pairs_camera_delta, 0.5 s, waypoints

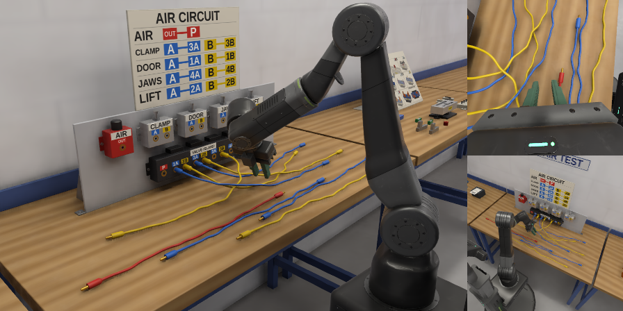R 81 50 1270, 26 67 70, 86 17 -49, 26. Base. Camera 555, -1 -94 -34

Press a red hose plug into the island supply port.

position x=+40 y=+24 z=-2 rotation rx=+0.0 ry=+13.0 rz=+4.3 | base forward=+0 left=+0 turn_left=+0.0
